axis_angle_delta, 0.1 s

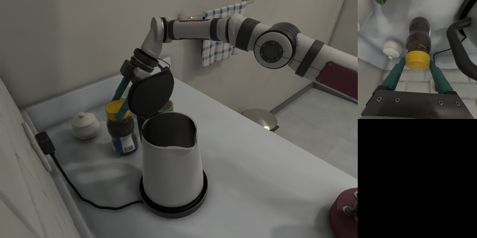R 622 -224 160, 54 30 -79, -48 88 0, 64. Camera 387 288 535, 10 -78 -62, -99 -9 -4

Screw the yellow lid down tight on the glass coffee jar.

position: 0.0 0.3 -1.2; rotation: 0.08 0.19 -0.98 2.3; gripper: 5.4
